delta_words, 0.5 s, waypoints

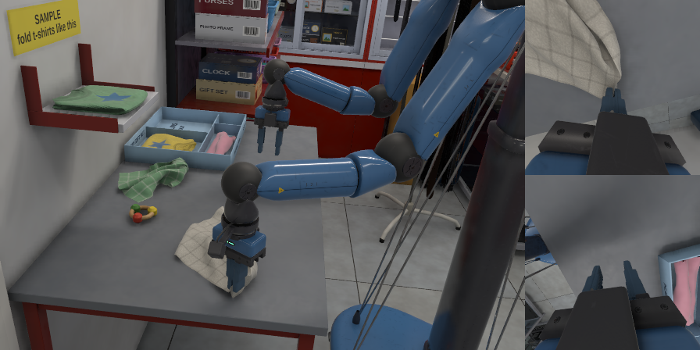R 54 522 1263, -3 99 -12, -98 0 19, 40. L -12 594 737, 0 100 0, 82 1 -57, 2. Base. Camera 1443, 3 43 90, 100 -7 0

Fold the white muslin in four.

R left 41 down 4 near 85 tipnear 4 cw 2 tipleft 1 close 3 L right 0 close 2 B500500500
